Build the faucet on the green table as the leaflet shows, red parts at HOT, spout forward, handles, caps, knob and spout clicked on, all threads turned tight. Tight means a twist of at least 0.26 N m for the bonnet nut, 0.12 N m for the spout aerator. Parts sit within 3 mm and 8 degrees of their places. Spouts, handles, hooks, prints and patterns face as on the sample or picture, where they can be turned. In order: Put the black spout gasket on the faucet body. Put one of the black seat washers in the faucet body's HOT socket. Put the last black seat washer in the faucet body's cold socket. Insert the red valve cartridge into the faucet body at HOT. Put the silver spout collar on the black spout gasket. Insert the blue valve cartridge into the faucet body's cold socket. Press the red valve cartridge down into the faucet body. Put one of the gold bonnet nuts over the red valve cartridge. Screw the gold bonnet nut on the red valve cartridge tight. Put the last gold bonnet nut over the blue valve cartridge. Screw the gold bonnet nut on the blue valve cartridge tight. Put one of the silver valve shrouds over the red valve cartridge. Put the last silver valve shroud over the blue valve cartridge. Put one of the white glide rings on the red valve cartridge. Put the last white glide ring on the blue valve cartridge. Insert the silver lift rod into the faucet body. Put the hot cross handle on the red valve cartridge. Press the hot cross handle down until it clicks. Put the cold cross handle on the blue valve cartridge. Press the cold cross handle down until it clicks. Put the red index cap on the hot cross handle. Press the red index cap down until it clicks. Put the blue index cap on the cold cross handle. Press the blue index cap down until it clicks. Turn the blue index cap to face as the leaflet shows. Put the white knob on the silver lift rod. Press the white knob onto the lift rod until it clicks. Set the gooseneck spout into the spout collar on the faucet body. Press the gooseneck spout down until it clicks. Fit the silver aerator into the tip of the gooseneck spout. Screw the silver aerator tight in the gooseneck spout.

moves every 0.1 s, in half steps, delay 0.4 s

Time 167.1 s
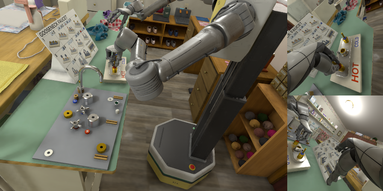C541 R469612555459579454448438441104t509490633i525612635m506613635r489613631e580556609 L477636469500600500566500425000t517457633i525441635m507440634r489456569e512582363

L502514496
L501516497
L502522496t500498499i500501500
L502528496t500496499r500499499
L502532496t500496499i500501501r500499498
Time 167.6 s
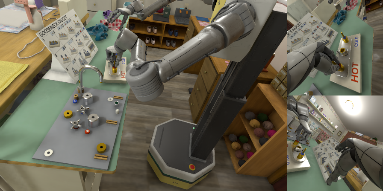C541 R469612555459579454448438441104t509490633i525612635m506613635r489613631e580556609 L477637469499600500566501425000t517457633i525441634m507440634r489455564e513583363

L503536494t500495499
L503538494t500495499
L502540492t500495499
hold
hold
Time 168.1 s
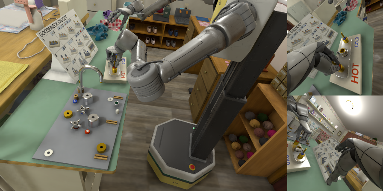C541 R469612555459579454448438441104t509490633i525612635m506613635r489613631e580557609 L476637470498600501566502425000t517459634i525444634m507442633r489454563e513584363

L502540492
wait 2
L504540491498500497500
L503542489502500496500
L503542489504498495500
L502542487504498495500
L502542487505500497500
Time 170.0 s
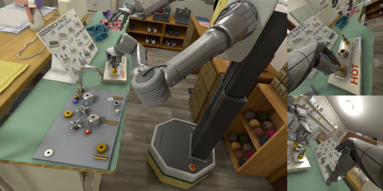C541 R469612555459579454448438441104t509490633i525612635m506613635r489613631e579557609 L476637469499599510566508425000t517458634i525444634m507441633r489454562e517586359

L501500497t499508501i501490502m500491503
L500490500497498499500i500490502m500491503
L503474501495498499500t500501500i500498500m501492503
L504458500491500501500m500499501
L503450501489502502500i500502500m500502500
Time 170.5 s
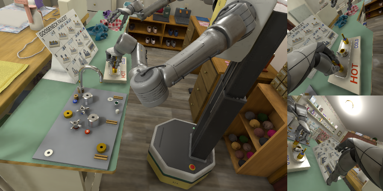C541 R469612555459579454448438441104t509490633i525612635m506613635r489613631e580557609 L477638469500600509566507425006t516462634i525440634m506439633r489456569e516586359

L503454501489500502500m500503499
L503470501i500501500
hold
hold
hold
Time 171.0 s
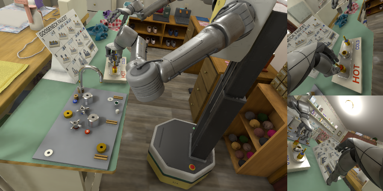C541 R469612555459579454448438441104t509490633i525612635m506613635r489613631e580556609 L477629469500600502566502425017t516466634i526433636m507432636r489457571e511579362

hold
hold
L502500499
hold
L502500499
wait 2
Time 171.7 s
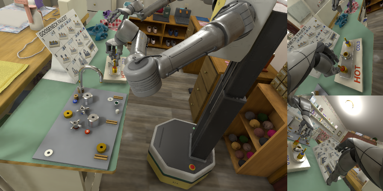C541 R469612555459579454448438441104t509490633i525612635m506613635r489613631e580556609 L477627469499600500566501425016t516466634i526433636m507433636r489457571e511578362

L494486482500498500500t500503500i500497500m500497500
L482470462500496500500t499506500i500493500m500494500
L471456438500492500500t499509500i500491500m500491500
L463446420500490500500t498510500i500490500m500490500e513434446
L455436406500488500500t498510500i500491500m500490500
L449432396500486500500i500494500
L446440388499486498500
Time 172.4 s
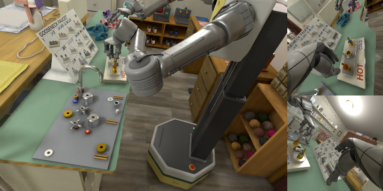C541 R469612555459579454448438441104t509490633i525612635m506613635r489613631e580556609 L473621462499600500569501427029t515472634i526427636m507427635r489457571e512572356

L444450384499484498500
L441470382500484500500
L439492378500484500500
L440516377498484501500
L442532381498484501500e526486478
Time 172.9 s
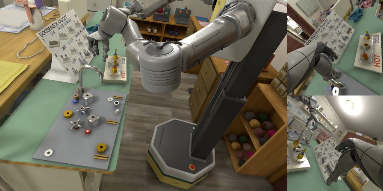C541 R469612555459579454448438441104t509490633i525612635m506613635r489613631e580556609 L460607437500600500576500435048t513481634i526418636m507417636r489457571e519556342

L443546383498484501500
L447554389498484501500
L455574406500486500500
L465592428500490500500
L481598460498494501500
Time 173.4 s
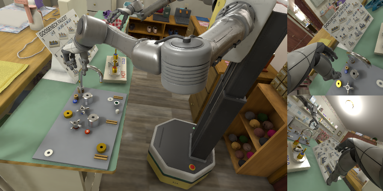C541 R469612555459579454448438441104t509490633i525612635m506613635r489613631e580557609 L443609405500600500585500447048t513481634i526418636m507417636r489457571e529546331

L496592486
L504570500
L505548504
L505522504
L504506502
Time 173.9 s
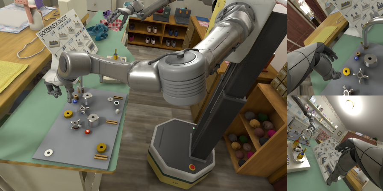C541 R469612555459579454448438441104t509490633i525612635m506613635r489613631e580557609 L433633385501600500590499456048t513481634i526418636m507417636r489457571e530557332

hold
hold
hold
hold
L504498502
L502496503
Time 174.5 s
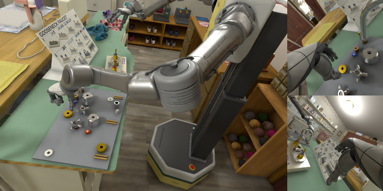C541 R469612555459579454448438441104t509490633i525612635m506613635r489613631e580557609 L434640385500600500590500456048t513481634i526418636m507417636r489457571e530561333

hold
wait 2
L504518500
L504538500
L503550498
L501550497e495532519
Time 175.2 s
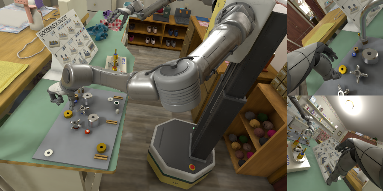C541 R469612555459579454448438441104t509490633i525612635m506613635r489613631e580557609 L434640385500600500590500456048t513481634i526418636m507417636r489457571e530561333

L503540501e494524517
L503526501
L503514501
hold
hold
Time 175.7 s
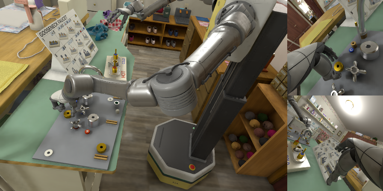C541 R468612555459579454448438441104t509490633i525612635m506613635r489613631e580556609 L434652385501600500590499456048t513481634i526418636m507417636r489457571e529568336

hold
Lt501493500i500504500m500504500
Lt501492500i500506500m500505500
Lt501493500i500506500m500505500
Lt501495500i500506500m500505500
Lt501495500i500506500m500505500
Lt500498500i500502500m500505500
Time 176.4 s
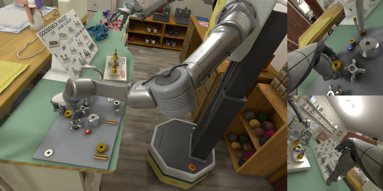C541 R469612555459579454448438441104t509490633i525612635m506613635r489613631e580556609 L434654385500600500590500456045t514480635i526418636m507418635r489457571e529569336

Li500503499m500501499
Lt501491498i499505499m500503499r500500499
Lt502484496i499508498m500505498r500500497
Lt502480494i498510497m499508497
Lt502482495r500500497
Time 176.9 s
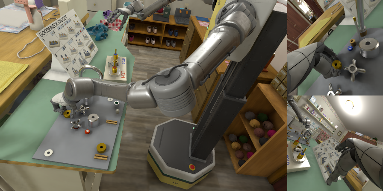C541 R469612555459579454448438441104t509490633i525612635m506613635r489613631e580556609 L434654385500600500590500456032t515473635i526426636m507426636r489457571e529569336

Lt501482495i498511497m500508497r500500497
Lt501482496r500500497
Lt501482495m500508498r500499497
Lt501482495i499511498r500499497
L503486501t501482495r500499497
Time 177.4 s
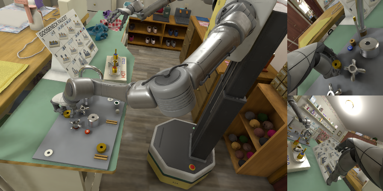C541 R469612555459579454448438441104t509490633i525612635m506613635r489613631e580556609 L434654385500600500590500456029t515471634i526426635m506426635r489457568e529569336

L503464501t501482495r500499497
L503438501t501482495
L503414501t501482495r500499499
L509398511t501482495r500499499
L518388531t501482495r500499499
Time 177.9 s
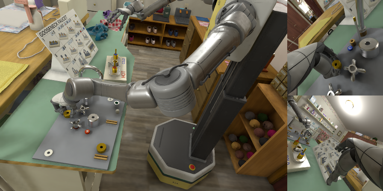C541 R469612555459579454448438441104t509490633i525612635m506613635r489613631e580556609 L434652385500600500590500456029t515472634i526426636m507426635r489455562e529567335

L529392555500502500500t501482495
L542406580500504500500t501482495
L548416595502506499500t501482495e484474509
L550424598t501482495e477480516
L551430600502504499500t501482495e471488522
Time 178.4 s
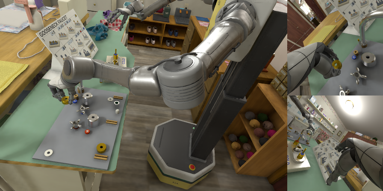C541 R469612555459579454448438441104t509490633i525612635m506613635r489613631e580556609 L435630388500600500590500456029t515472634i526426636m507426635r489454560e531556331

L554440605500506500500t501482495
L557452610500506500500t501482495
L559468614502506499500t501482495
L560488615502506499500t501482495
L560510615499506498500t501482495
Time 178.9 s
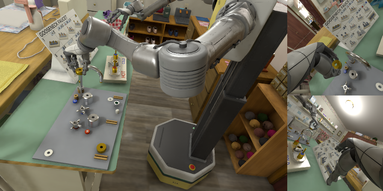C541 R469612555459579454448438441104t509490633i525612635m506613635r489613631e580556609 L447609412500600500588500453029t515472634i526426636m507426635r489454560e528549332

L559524614499506498500t501482495e445552576
L558536612502506499500t500482495e452560581
L555546602502506499500t500482495e461562580
L550560591t500482495i498511497
L536570567501504502500t500482495
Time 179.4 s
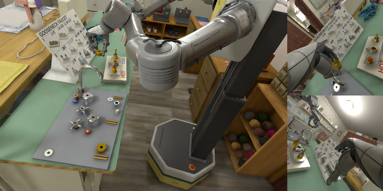C541 R469612555459579454448438441104t509490633i525612635m506613635r489613631e580556609 L464604445500600499585500448029t515472634i526426636m507426635r489454560e513559349

L519576533t500482495
L509568508t500482495
L503550498t500482495
L502530496t500482495
Lt500482495
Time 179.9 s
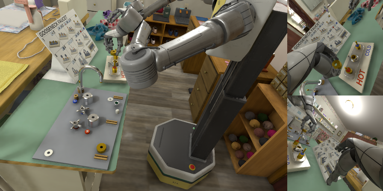C541 R469612555459579454448438441104t509490633i525612635m506613635r489613631e580556609 L476617468500600500583500445029t515472634i526427636m507426635r489454560e507574365

Lt500482495
Lt500482495
Lt500482495
Lt500482495
Lt500482495
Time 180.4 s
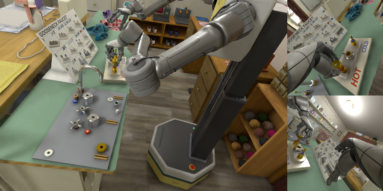C541 R469612555459579454448438441104t509490633i525612635m506613635r489613631e580556609 L477629470500600500583500444029t515472634i526427636m507426635r489454560e510582366

Lt500482495
Lt500482495
L501498497t500482495
L500498496t500482495
Lt500482495
Lt500482495
Lt500482495
L503500498t499482495
L504502500t499482495
L504504500t499482495
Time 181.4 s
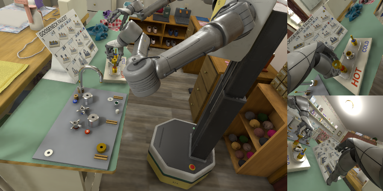C541 R469612555459579454448438441104t509490633i525612635m506613635r489613631e580556609 L476629469500600500583500444029t515472634i526427636m507427635r489454560e510582366

L503506498t499482495
L502506499t499482495
L502504499t499482495
L502504499t499482495
L501504497t499482495
L501504497t499482495
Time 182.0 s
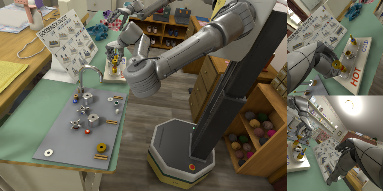C541 R469612555459579454448438441104t509490633i525612635m506613635r489613631e580556609 L477631469500600500583500444029t515472634i526427636m507427635r489454560e511582366

L502506499t499482495
L502508499t499482495
L502510499t499482495e498500504
L503510498t499482495
L503508498t499482495
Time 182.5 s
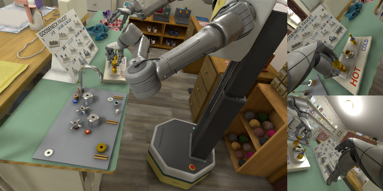C541 R469612555459579454448438441104t509490633i525612635m506613635r489613631e580556609 L477632469500600500583500444029t515472634i526427636m507427635r489454560e511583366

L502508499t499482495
L502510499t499482495
L502510499t499482495
L501510497t499482495
L502510496t498482495
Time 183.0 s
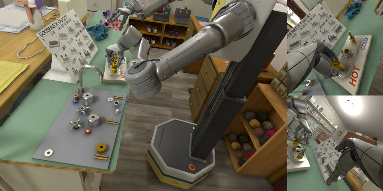C541 R469612555459579454448438441104t509490633i525612635m506613635r489613631e580556609 L477635469500600500583500444029t515472634i526427636m507427635r489454560e512585366

L503508498t498482495
L502504499t498482495
Lt498482495
Lt498482495
Lt498482495
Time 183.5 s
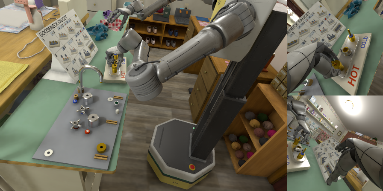C541 R469612555459579454448438441104t509490633i525612635m506613635r489613631e580556609 L477638469500600500583500444029t515472634i526427636m507426635r489454560e513586366

L502498499500504500500t498483495
L502498499500530500500t498483495i499510497m500507497
L503498501500558500500t498484496
L502498499500566500500t498484496i499509498m501506498
L502496499502564499500t498484496
L503496501502562499500t498484496e471424498
L503498501502560499500t498484496
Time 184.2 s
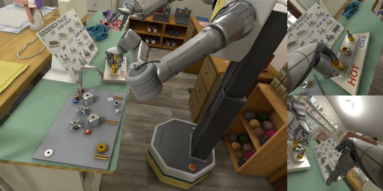C541 R469612555459579454448438441104t509490633i525612635m506613635r489613631e580556609 L476639469500600500573500432029t515472634i526427635m506427635r489454560e512582364

L503498498500554500500t498484496i498508498
L504498500500548500500t498484496
L503498498499546498500t498484496
L503498498499546498500t498484496i499508498
L502498499500546500500t498484496
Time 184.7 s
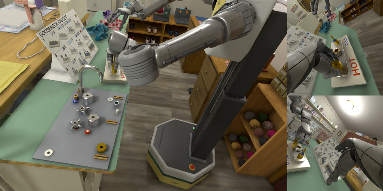C541 R469612555459579454448438441104t509490633i525612635m506613635r489613631e580556609 L476639469500600500528500404029t515473634i526428636m507427635r489454560e506566363

L503498498500546500500t498484496
L503498498499546498500t498484496
L503498498499548498500t498484496
L504498500500550500500t498484496
L504496500500550500500t498484496
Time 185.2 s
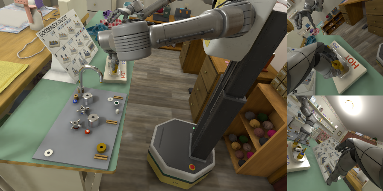C541 R469612555459579454448438441104t509490633i525612635m506613635r489613631e580556609 L476639469500600500485500401029t515472634i526427636m508427635r489454560e500553370

L503496498500556500500t498484496m499505498
L503498498500566500500t498484496e482512568
L503498498498580501500t498484496
L504498500498592501500t498484496
L503498498498600501500t498484496
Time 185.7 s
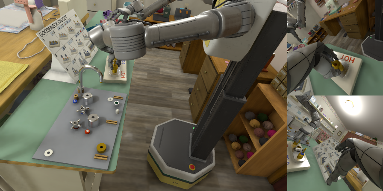C541 R469612555459579454448438441104t509490633i525612635m506613635r489613631e580556609 L476639469500600500443500418029t515473634i526427636m508427635r489454560e497557378

L502498499498606501500t498484496e488502611
L503498498498610501500t497484496
L503498498497602502500t497484496
L502498499497564502500t497484496
L503496498498524501500t497484496
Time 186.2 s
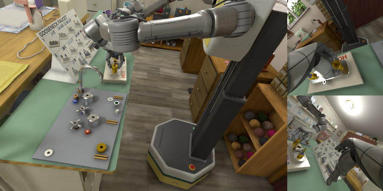C541 R469612555459579454448438441104t509490633i525612635m506613635r489613631e580556609 L476639469500600501402500481029t515473634i526428636m507427635r489454560e493560398

L502498496t497483496
Lt497484496
L503496498500500500500t497484496
Lt497484496
Lt497484496
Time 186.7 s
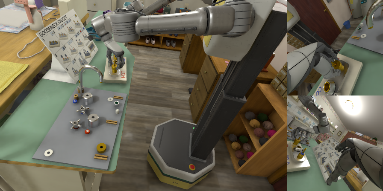C541 R469612555459579454448438441104t509490633i525612635m506613635r489613631e580556609 L476639469501600501412501548030t515473634i526428636m507427635r489454560e493560413

Lt497484496
L503498498t497486496i499506498m500504499
Lt499494499i500503500m500501500
L503498498499498503500t500501500i500499500m500499500
L503498498498496504500
L501498497499492503500m500499500
L501500497501460502500t500500499i500499500m500499500
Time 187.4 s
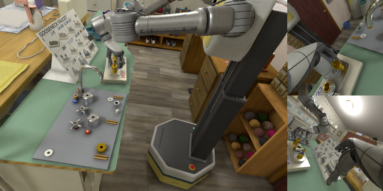C541 R469612555459579454448438441104t509490633i525612635m506613635r489613631e580556609 L476639470502600501412501548030t515473634i526427636m507427635r489454560e493560413

L501500495500418500500t500502500i500498500m500497500
L501500495500396500500t499504500i500495500m500496500e502506432
L499498494500390500500t499504500i500496500
L500498496501388502500t500502500m500499500r500501502
L502498496501388502500t500499500r500501506e516496400
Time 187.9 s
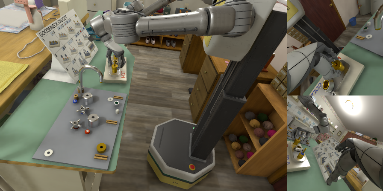C541 R469612555459579454448438441104t509490633i525612635m506613635r489613631e580556609 L477639470500600500404500529034t514476634i526425636m507426635r489454560e493560411

L503498498503396501500m500499500r500501506
L502498496503406501500r500501506
L501498497503418501500t500499500r500501505e516480440
L501498497503428501500r500501504
L502498499503434501500
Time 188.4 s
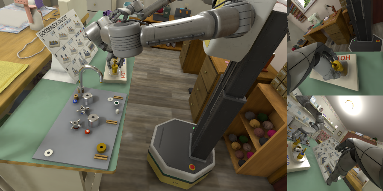C541 R469612555459579454448438441104t509490633i525612635m506613635r489613631e580556609 L476639469500600498425499434041t514479634i526421636m507422635r489455564e495560387

L503498498503436501500r500501501
L504498500501436502500
L507498500501434502500e528560465
L507498500504426502500
L502498499502416503500
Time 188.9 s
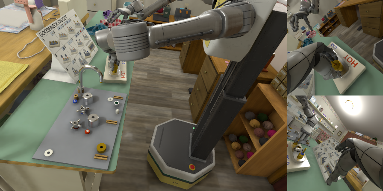C541 R469612555459579454448438441104t509490633i525612635m506613635r489613631e580556609 L476639469501600499486499401040t514478634i526421636m507421635r489456571e499554371

L500498500502410503500
L501498502502406503500
L503498501501398502500e517590550
L503498501499392503500
L501498502499390503500
